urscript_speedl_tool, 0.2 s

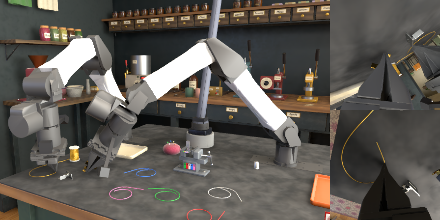R -309 306 783, -2 99 11, 99 0 17, 0. L -211 304 762, -57 73 38, -81 -57 -12, 1. Camera 1179, 0 18 98, 100 0 0

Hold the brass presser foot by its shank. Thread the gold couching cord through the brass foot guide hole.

speedl(in_tool([-0.006, -0.006, -0.047, 0.02, -0.05, 0.01]), a=5) # right
rq_move(255) # right
speedl(in_tool([-0.020, 0.040, -0.041, -0.03, 0.00, 0.02]), a=5) # left
rq_move(255) # left
